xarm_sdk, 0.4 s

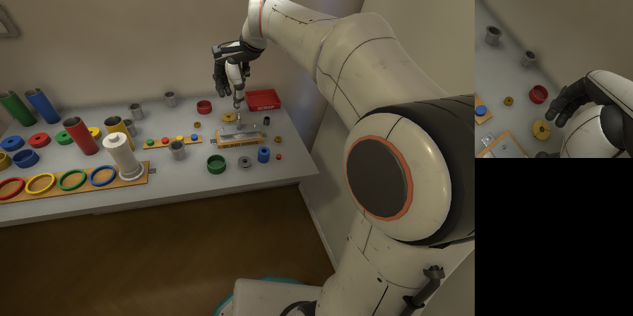R 634 246 155, 0 -1 -100, 82 58 0, 53, tips 21 29 177, 34 104 178, 9 104 178, -14 58 93, -30 55 84. Base. Camera 19 165 556, 66 7 -74, 10 -100 0
arm.set_servo_cartesian([634.5, 245.6, 155.0, -179.9, 0.6, 125.4])
arm.set_gripper_position(331)
arm.move_thumb(21.4, 29.2, 176.6)
arm.move_index(34.1, 103.6, 178.3)
arm.move_middle(9.3, 103.5, 177.8)
arm.move_ring(-14.1, 57.5, 93.5)
arm.move_little(-29.9, 55.5, 84.2)
base.move(0.0, 0.0, 0.0)

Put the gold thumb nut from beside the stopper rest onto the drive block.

arm.set_servo_cartesian([653.1, 318.1, 105.1, -180.3, 0.1, 140.5])
arm.set_gripper_position(330)
arm.move_thumb(21.7, 29.1, 176.6)
arm.move_index(34.1, 102.8, 178.2)
arm.move_middle(9.3, 103.2, 177.8)
arm.move_ring(-14.2, 57.6, 93.4)
arm.move_little(-29.7, 55.6, 84.0)
base.move(0.1, -0.1, 0.0)
